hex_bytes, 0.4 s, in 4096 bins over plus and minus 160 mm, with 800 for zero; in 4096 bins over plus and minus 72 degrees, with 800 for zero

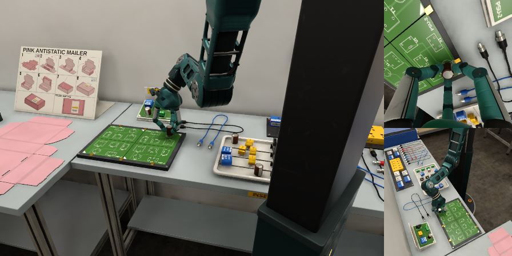R -85 487 874, 0 100 0, 96 0 27, 20, tips 0 -19 152, 16 9 152, -15 9 152. Base. Camera 534, 0 49 87, 100 1 0

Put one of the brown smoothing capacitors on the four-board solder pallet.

80D7F88407FC81380EF75800800800800800800800800800800800800
